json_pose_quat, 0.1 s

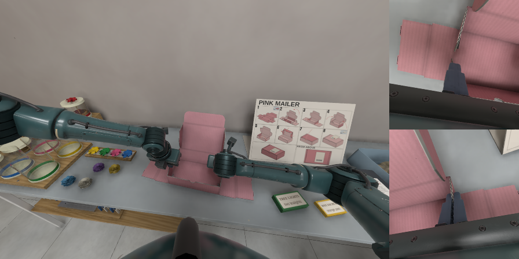R 471 -138 58, 61 -18 -77, -28 -96 0, 2. L 462 84 74, 30 -9 -95, -28 -96 0, 0. Base. Camera 115 -4 527, 79 -3 -61, -4 -100 0
{"right": {"position": [0.471, -0.138, 0.058], "rotation": [0.050, 0.931, -0.133, 0.335], "gripper": 0.002}, "left": {"position": [0.462, 0.084, 0.074], "rotation": [0.023, 0.977, -0.139, 0.159], "gripper": 0.000}, "base": [0.000, 0.000, 0.000]}

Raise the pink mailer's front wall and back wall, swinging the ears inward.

{"right": {"position": [0.463, -0.135, 0.053], "rotation": [0.061, 0.892, -0.129, 0.429], "gripper": 0.000}, "left": {"position": [0.460, 0.084, 0.070], "rotation": [0.022, 0.978, -0.140, 0.155]}}
